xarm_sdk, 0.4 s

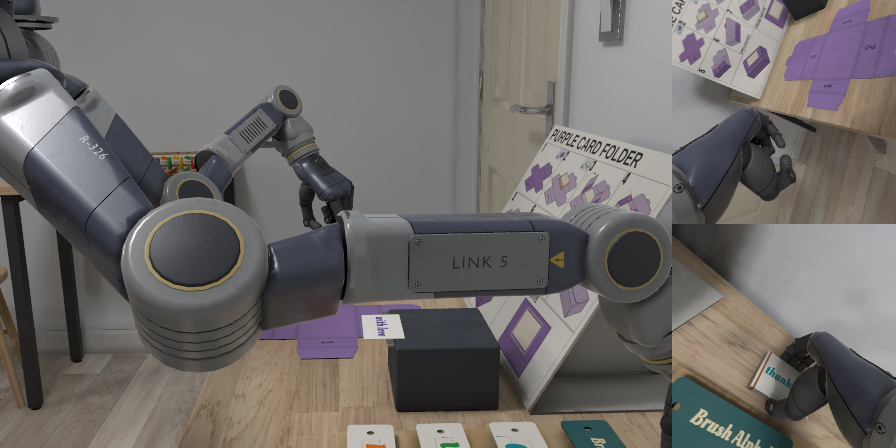R 671 -455 19, 2 -1 -100, 97 -24 2, 58, tips 15 9 125, 21 83 126, 4 83 125, -13 81 122, -28 80 109. L 541 280 73, 4 13 -99, -55 83 8, 3, tips 18 -33 106, 18 -60 108, 6 -44 74, -10 -40 66, -21 -39 60. Base. Camera 214 -864 363, 28 93 -22, 96 -30 -2
right.set_servo_cartesian([671.5, -455.3, 19.0, 179.0, 0.3, 76.0])
right.set_gripper_position(517)
right.move_thumb(15.3, 9.3, 124.6)
right.move_index(21.0, 82.7, 125.7)
right.move_middle(3.9, 82.5, 125.5)
right.move_ring(-12.6, 80.8, 121.9)
right.move_little(-27.5, 79.8, 109.2)
left.set_servo_cartesian([541.1, 280.1, 72.5, 175.1, 6.1, -146.9])
left.set_gripper_position(31)
left.move_thumb(17.7, -33.4, 106.2)
left.move_index(18.0, -60.1, 107.9)
left.move_middle(6.3, -43.5, 73.9)
left.move_ring(-9.9, -40.4, 66.4)
left.move_little(-21.4, -39.0, 60.0)
base.move(0.0, 0.0, 0.0)

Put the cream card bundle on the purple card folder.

right.set_servo_cartesian([671.5, -455.3, 19.1, 179.0, 0.3, 76.0])
right.set_gripper_position(351)
right.move_thumb(16.0, 34.0, 121.6)
right.move_index(21.0, 69.3, 124.4)
right.move_middle(3.9, 74.2, 124.2)
right.move_ring(-12.6, 78.9, 121.4)
right.move_little(-27.5, 78.0, 109.3)
left.set_servo_cartesian([541.2, 280.2, 72.5, 175.1, 6.1, -146.9])
left.set_gripper_position(32)
left.move_thumb(17.7, -33.6, 106.0)
left.move_index(17.7, -60.3, 108.0)
left.move_middle(6.2, -43.4, 73.2)
left.move_ring(-9.9, -40.4, 66.5)
left.move_little(-21.1, -39.1, 60.1)
base.move(-0.2, 0.3, 0.0)
